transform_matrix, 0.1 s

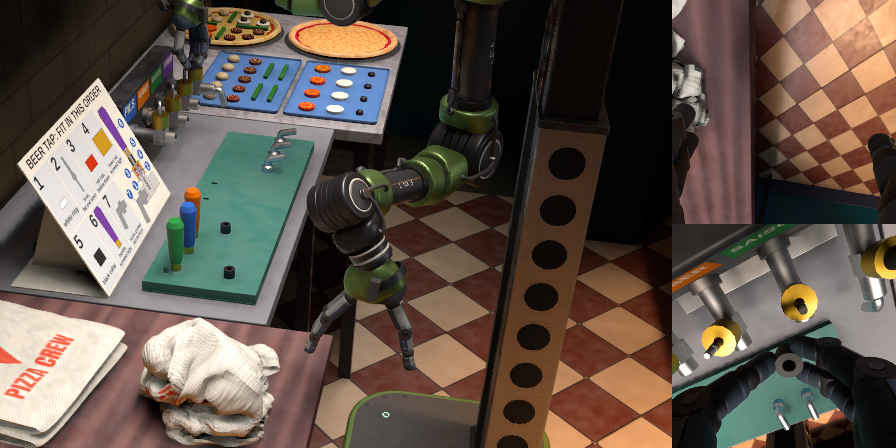R 675 -334 195, -1 -2 -100, -34 -94 2, 10, tips 0 -13 145, 12 13 146, -12 15 146. L 184 515 103, 10 17 -98, -100 -1 -10, 126, tips 0 75 145, 12 -74 147, -12 -74 147. Base. Camera 107 1697 994, 9 -86 -50, -99 -14 6
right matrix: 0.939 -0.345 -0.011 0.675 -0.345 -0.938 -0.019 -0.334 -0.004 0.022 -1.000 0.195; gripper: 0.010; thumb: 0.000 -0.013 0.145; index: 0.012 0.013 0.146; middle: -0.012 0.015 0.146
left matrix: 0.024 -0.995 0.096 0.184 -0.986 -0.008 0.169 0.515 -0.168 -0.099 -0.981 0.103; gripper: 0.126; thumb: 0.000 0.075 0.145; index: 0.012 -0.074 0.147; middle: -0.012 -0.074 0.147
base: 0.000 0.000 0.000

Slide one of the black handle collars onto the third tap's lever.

right matrix: 0.939 -0.345 -0.013 0.695 -0.345 -0.938 -0.027 -0.359 -0.003 0.030 -1.000 0.201; gripper: 0.000; thumb: 0.000 -0.007 0.142; index: 0.012 0.007 0.144; middle: -0.012 0.009 0.144
left matrix: 0.024 -0.995 0.095 0.183 -0.986 -0.008 0.169 0.515 -0.168 -0.098 -0.981 0.103
